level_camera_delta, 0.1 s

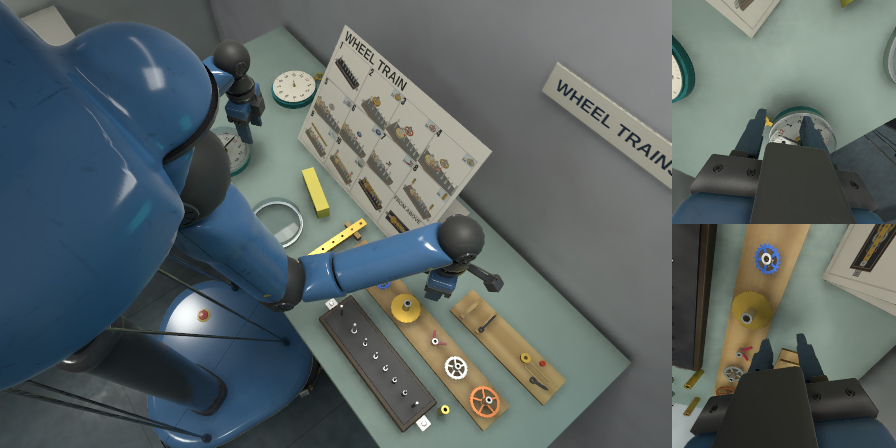R 197 874 321, 0 100 0, 34 0 94, 36. L -223 872 737, 0 100 0, -30 0 -95, 50. Base. Camera 955, -1 88 47, 100 1 0

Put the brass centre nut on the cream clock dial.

R499499501500500500500 L499500501500500500500 B493485507
